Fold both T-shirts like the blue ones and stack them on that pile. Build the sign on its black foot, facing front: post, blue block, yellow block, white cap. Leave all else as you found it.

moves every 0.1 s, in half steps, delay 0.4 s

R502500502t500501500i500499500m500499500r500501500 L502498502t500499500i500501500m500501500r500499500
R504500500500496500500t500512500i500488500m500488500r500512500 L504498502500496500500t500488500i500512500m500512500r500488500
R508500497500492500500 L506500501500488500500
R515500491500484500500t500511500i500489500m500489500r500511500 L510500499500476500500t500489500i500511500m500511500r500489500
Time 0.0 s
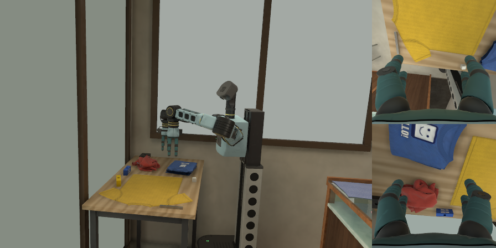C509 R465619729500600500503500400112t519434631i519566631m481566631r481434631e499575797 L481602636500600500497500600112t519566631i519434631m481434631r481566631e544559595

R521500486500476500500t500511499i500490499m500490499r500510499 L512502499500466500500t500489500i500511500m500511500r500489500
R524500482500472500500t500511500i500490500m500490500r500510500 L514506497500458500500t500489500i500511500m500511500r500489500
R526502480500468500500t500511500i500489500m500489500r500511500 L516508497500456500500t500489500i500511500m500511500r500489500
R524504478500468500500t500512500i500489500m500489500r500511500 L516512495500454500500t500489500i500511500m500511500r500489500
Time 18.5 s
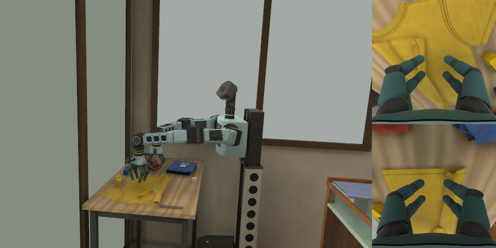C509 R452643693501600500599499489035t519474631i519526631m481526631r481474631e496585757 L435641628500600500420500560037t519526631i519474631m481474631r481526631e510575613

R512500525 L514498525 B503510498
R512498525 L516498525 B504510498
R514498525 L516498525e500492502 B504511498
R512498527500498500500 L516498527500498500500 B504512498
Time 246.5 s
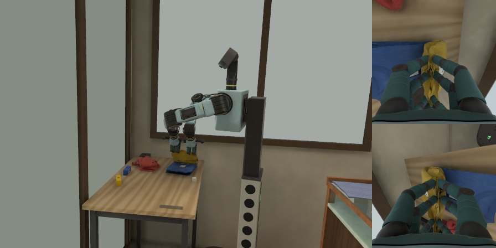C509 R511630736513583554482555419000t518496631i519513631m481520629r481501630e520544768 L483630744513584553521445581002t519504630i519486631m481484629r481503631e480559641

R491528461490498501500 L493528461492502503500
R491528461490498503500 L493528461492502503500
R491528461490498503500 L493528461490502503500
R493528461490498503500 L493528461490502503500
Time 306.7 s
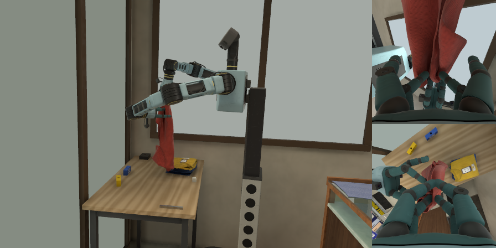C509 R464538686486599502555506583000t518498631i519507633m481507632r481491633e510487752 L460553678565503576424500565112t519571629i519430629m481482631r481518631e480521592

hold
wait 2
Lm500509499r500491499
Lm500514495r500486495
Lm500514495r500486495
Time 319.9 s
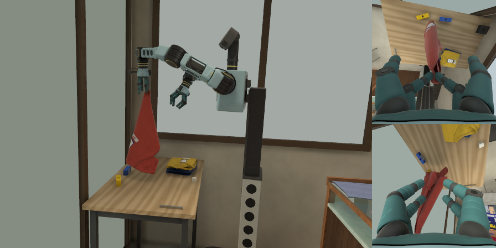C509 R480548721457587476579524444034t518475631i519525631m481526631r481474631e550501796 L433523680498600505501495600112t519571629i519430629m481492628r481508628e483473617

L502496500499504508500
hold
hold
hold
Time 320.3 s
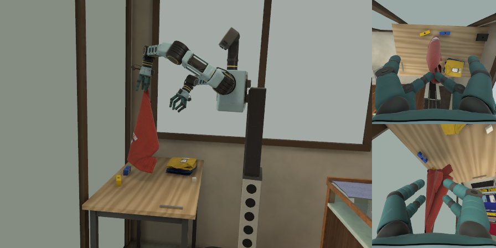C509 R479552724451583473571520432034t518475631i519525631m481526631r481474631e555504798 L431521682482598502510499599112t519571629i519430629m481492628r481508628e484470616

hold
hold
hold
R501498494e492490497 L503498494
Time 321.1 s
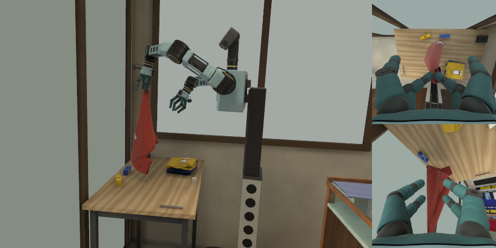C509 R479553724450582472570519431034t518475631i519525631m481526631r481474631e556504798 L431521682479598502511500599112t519571629i519430629m481492628r481508628e485470616

hold
R502500498
hold
hold
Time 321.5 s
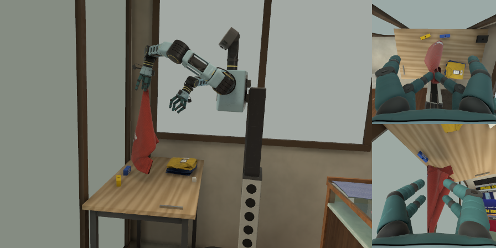C509 R479553724450582472570519431034t518475631i519525631m481526631r481474631e555504798 L431521681479598502511500599112t519571629i519430629m481492628r481508628e485470615

L502498496 B500501498
L503498494500498500500 B500504495
L503498490500496500500 B499507490
L503498484500492500500 B499510486
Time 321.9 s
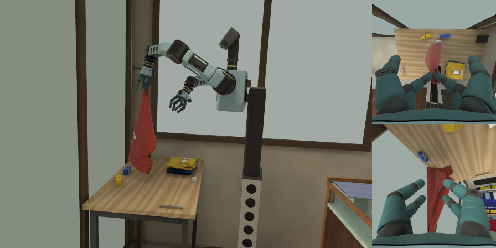C509 R479553724450582472570519431034t518475631i519525631m481526631r481474631e555504798 L431521681479598502511500599112t519571629i519430629m481492628r481508628e485470615

L504498480500490500500 B499512483
L506498478500490500500 B499513481
L504500478500490500500 B499514479
L504500480500490500500 B499515479
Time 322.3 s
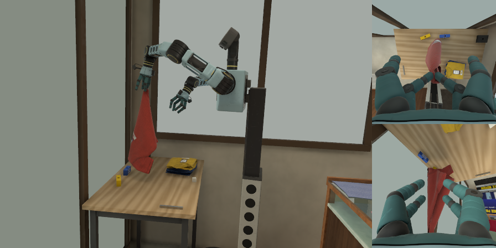C509 R479553724450582473568519429034t518475631i519525631m481526631r481474631e558504796 L431521682479598502512500599112t519571629i519430629m481492628r481508628e483470615

L504500482500490500500 B499514479
L504498482500490500500 B499512481
L503498484500490500500 B499510484
L505498488 B500509489
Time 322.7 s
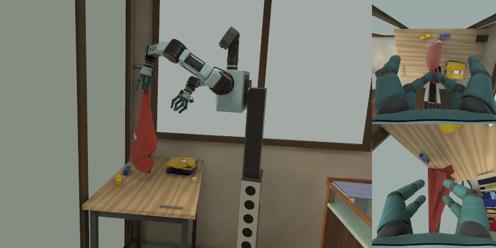C509 R482553723448582476564519426034t518475631i519525631m481526631r481474631e564504791 L431521682479598503512500599112t519571629i519430629m481492628r481508628e479469612

L505498492500494500500 B500506493
hold
hold
hold
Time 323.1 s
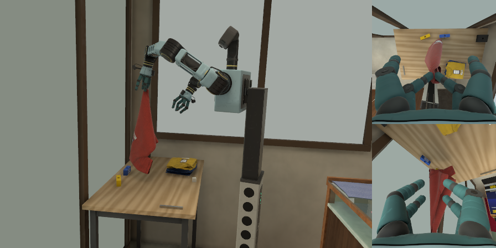C509 R483553723447582479560519422034t518475631i519525631m481526631r481474631e569504786 L431521682479598503512500599112t519571629i519430629m481492628r481508628e476469611

hold
hold
hold
hold
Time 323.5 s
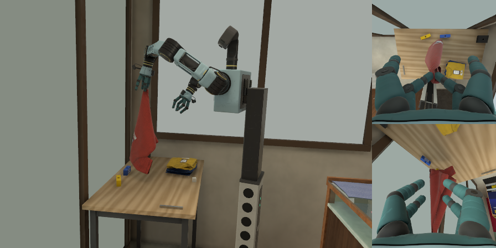C509 R483553723447582479560519422034t518475631i519525631m481526631r481474631e570504786 L431521681480598502511500599112t519571629i519430629m481492628r481508628e475469610

hold
hold
hold
hold
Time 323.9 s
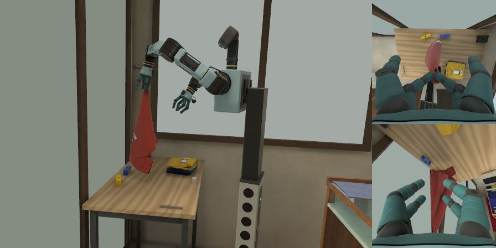C509 R484553723447582479560519422034t518475631i519525631m481526631r481474631e570504786 L431521682479598502511500599112t519571629i519430629m481492628r481508628e475469610

hold
hold
hold
hold
R499512486496504504500t500499500i500501500
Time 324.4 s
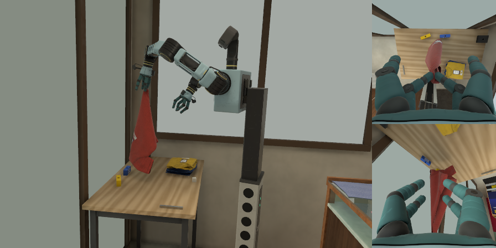C509 R484553723447582479560519422034t518475631i519525631m481526631r481474631e570504786 L431521682479598502511500599112t519571629i519430629m481492628r481508628e475469610

R496526472493508509500
R490544453487516515500
R485558439482520521500
R480566430478522524500
R478572426478524526500
R476572426476524526500
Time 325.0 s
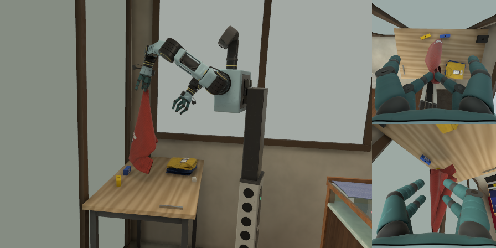C509 R483556720443580479556519419035t518474631i519526631m481526631r481474631e568505786 L431521682479598502511500599112t519571629i519430629m481492628r481508628e475469610

R474572428476526528500
R470572429476526528500
R468572431478526528500
R464574433480528528500
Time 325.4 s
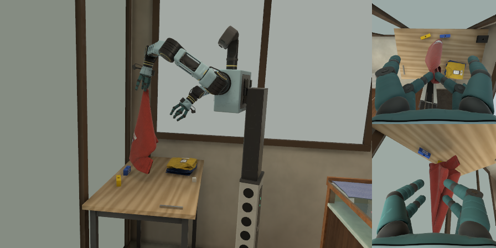C509 R479567710432570479543515411035t518474631i519526631m481526631r481474631e560515783 L431521681479598502511500599112t519571629i519430629m481492628r481508628e475469610

R459572434480528528500
R459570440482528527500e462600425
R460564446484526523500
R466554457486522519500
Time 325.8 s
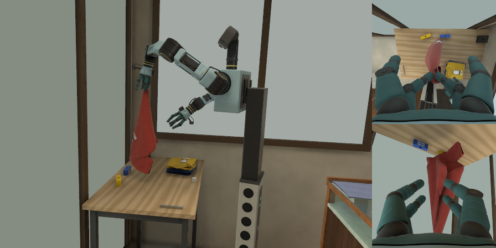C509 R473578700420557481529509405035t518474631i519526631m481526631r481474631e552531776 L431521681479598502511500599112t519571629i519430629m481492628r481508628e475469610

R473540466489516515500
R484526481
hold
R498506496
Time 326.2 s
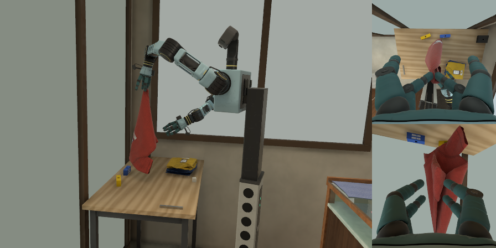C509 R466588692412545488515503401035t518474631i519526631m481526631r481474631e547545765 L431521681479598502511500599112t519571629i519430629m481492628r481508628e475469610

hold
hold
hold
hold
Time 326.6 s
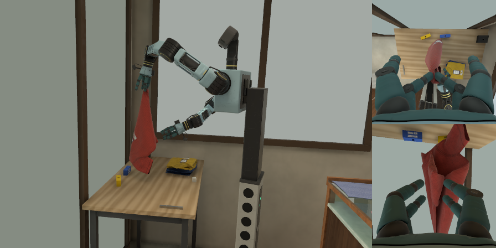C509 R464591689409541491510500401035t518474631i519526631m481526631r481474631e546549761 L431521681479598502511500599112t519571629i519430629m481492628r481508628e475469610

hold
hold
R502498502
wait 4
R498500496t500496500i500504500m500504500r500496500
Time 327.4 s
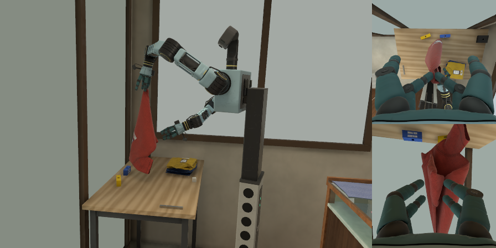C509 R464591689409541491510500401035t518474631i519526631m481526631r481474631e546549761 L431521681479598502511500599112t519571629i519430629m481492628r481508628e475469610

R493500493
R483500490r500496500
R477502490
R473504490
R471504489
R471506491
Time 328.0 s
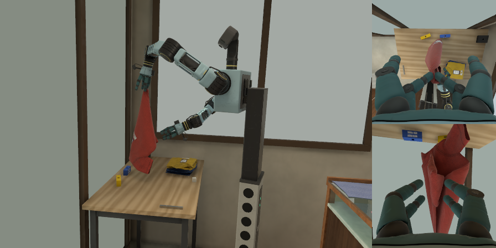C509 R463591689409541491510500401041t518471631i519529631m481529631r481472631e545550760 L431521681479598502511500599112t519571629i519430629m481492628r481508628e475469610

R470506493
R470508493
R470510495
R472510496
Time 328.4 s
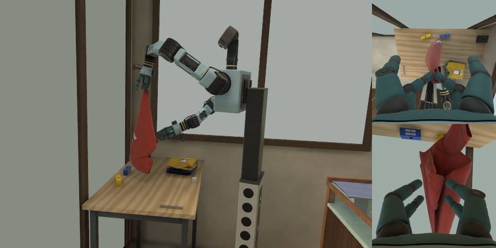C509 R459592687409541491510500401043t518470631i519530631m481529631r481470631e542550758 L431521681479598502511500599112t519571629i519430629m481492628r481508628e475469610

R476510498
R480508498
R486508499
R492504499
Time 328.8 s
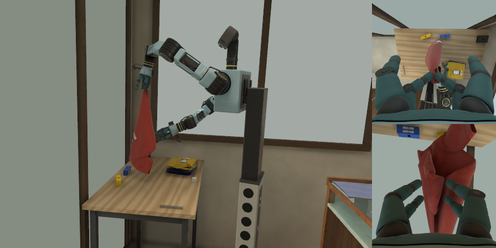C509 R454593686409541491510500401043t518470631i519530631m481529631r481470631e540550755 L431521681479598502511500599112t519571629i519430629m481492628r481508628e475469610

hold
hold
hold
hold
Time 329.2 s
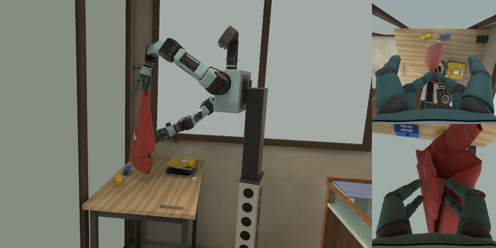C509 R450595686409541491510500401043t518470631i519530631m481529631r481470631e539551753 L431521681479598502511500599112t519571629i519430629m481492628r481508628e475469610

hold
hold
hold
hold
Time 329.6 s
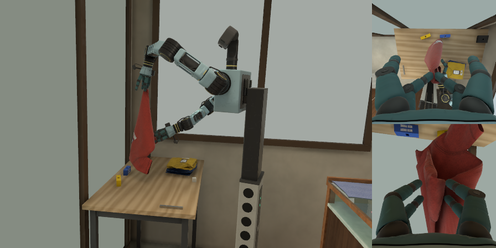C509 R450595686409541491510500401043t518470631i519530631m481529631r481470631e539551753 L431521681480598502511500599112t519571629i519430629m481492628r481508628e475469610

Rt500505500i500495500m500495500r500505500
hold
Rt500505500i500495500m500495500r500505500
Rt500505500i500495500m500495500r500505500
Rt500505500i500495500m500495500r500505500
Rt500505500i500495500m500495500r500505500
Rt500505500i500495500m500495500r500505500
Rt500505500i500495500m500495500r500505500
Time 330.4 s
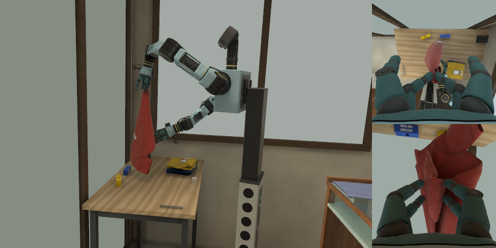C509 R450595686409541491510500401033t518476631i519525631m481525631r481475631e539551753 L431521681479598502511500599112t519571629i519430629m481492628r481508628e475469610

Rt500505500i500495500m500495500r500505500
Rt500505500i500495500m500495500r500505500
Rt500505500i500495500m500495500r500505500
Rt500505500i500495500m500495500r500505500
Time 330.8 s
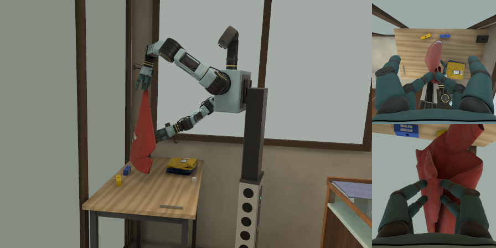C509 R450595686409541491510500401021t518482631i519519631m481519631r481481631e539551753 L431521681479598502511500599112t519571629i519430629m481492628r481508628e475469610

Rt500505500i500495500m500495500r500505500
Rt500505500i500495500m500495500r500505500
Rt500506500i500495500m500495500r500505500
Rt500506500i500494500m500495500r500505500
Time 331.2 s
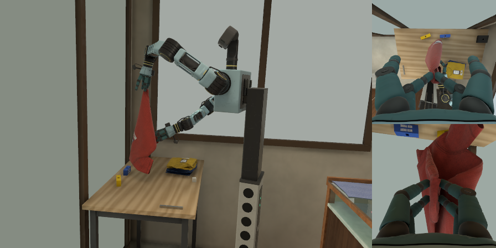C509 R450595686409541491510500401009t518488631i519513631m481513631r481486631e539551753 L431521681479598502511500599112t519571629i519430629m481492628r481508628e475469610

Rt500507499i500493499m500494499r500506499
Rt500503498i500497498m500493499r500507499
Rt500503498i500497498m500492499r500508499
Rt500513494i500483492m500485493r500515493
